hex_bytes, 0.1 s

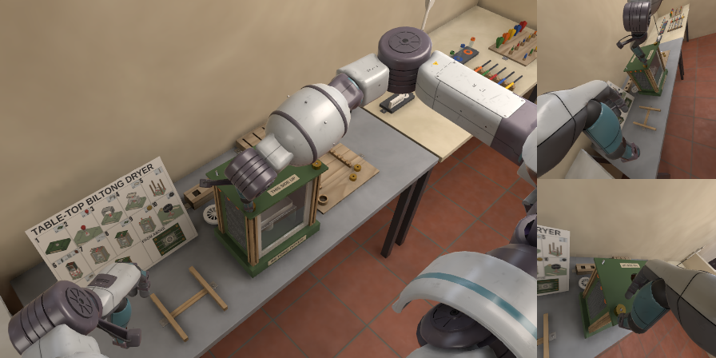R -49 919 743, 1 100 0, 7 0 100, 20, tips 21 30 153, 22 87 155, 8 55 93. L -253 802 372, 0 100 0, -8 0 -100, 77, tips 21 -9 154, 30 -106 155, 6 -107 154. Base. Camera 1241, 0 75 66, 100 0 0

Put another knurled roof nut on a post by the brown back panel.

7FD7FC6F581B7F878BD3D8008008008008008008008008008008008008008008005B3800800800800800800800800800800800800
